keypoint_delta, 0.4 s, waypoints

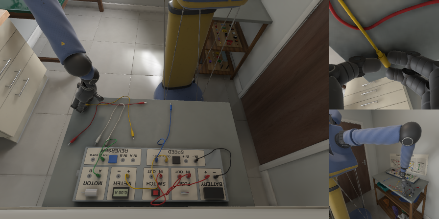R -374 786 484, -38 93 1, -41 -15 -90, 7, tips 0 -16 159, 15 14 159, -15 14 160. Base. Camera 793, 7 86 51, 100 -8 0

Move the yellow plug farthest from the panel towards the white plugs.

R500500499497499494503501508t500506500i500497501m500494500 B500500500
